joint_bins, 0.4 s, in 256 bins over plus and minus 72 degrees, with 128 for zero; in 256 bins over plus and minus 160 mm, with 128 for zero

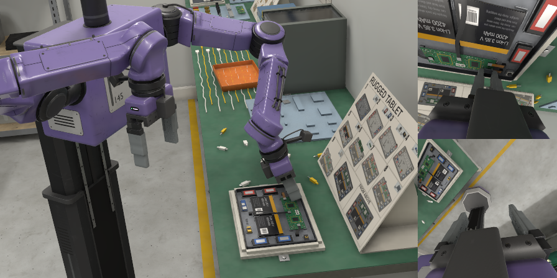R joints 154 66 48 128 -26 -110 89, 369 -248 333, 0 0 -100, 0 -100 0, 94. L joints 77 32 76 101 27 94 83, 501 124 36, 28 19 -94, -55 84 0, 17. Torso joints 814. Base. Camera 1003 -1065 882, -47 75 -46, 87 49 -8

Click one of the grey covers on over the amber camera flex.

128 128 128 128 128 128 128 255 129 128 128 129 128 129 128 55 128 128 128 128
